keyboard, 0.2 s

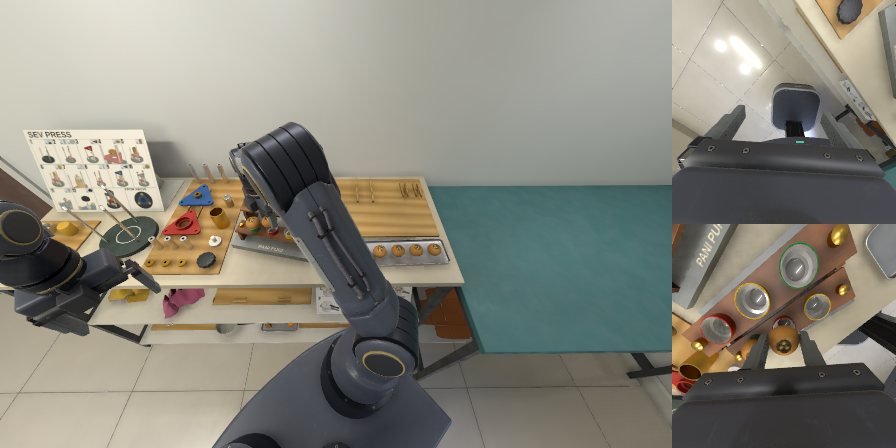R -212 562 486, 0 100 0, 74 0 -67, 44. L -405 437 163, 0 100 0, 75 0 66, 110. Base. Head -41 50. Camera 687, 0 77 64, 100 0 0

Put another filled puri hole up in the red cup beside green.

R> d2 f15 w2 l1 x1
